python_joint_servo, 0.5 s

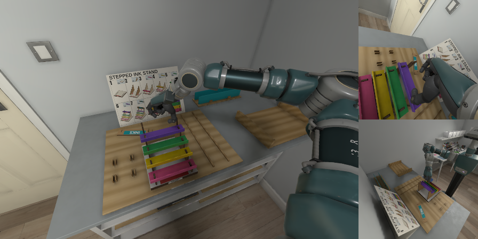R joints 114 56 -105 110 97 -53 11, 534 -117 221, 1 1 -100, 74 68 2, 33, tips 16 14 111, 16 79 111, 6 44 74, -10 40 66, -21 39 59. Torso joints 628. Base. Head -21 40. Camera 133 -35 560, 72 -27 -64, -36 -93 0
arm.servo_j([1.997, 0.983, -1.840, 1.916, 1.695, -0.923, 0.200])
arm.gripper.move(0.033)
arm.move_thumb(0.016, 0.014, 0.111)
arm.move_index(0.016, 0.079, 0.111)
arm.move_middle(0.006, 0.044, 0.074)
arm.move_ring(-0.010, 0.040, 0.066)
arm.move_little(-0.021, 0.039, 0.059)
torso.move(0.628)
base.move(0.000, 0.000, 0.000)
head.move(-0.366, 0.692)

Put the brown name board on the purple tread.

arm.servo_j([1.984, 0.989, -1.827, 1.904, 1.731, -0.925, 0.133])
arm.gripper.move(0.034)
arm.move_thumb(0.015, 0.013, 0.110)
arm.move_index(0.015, 0.080, 0.111)
arm.move_little(-0.021, 0.040, 0.059)
head.move(-0.364, 0.693)
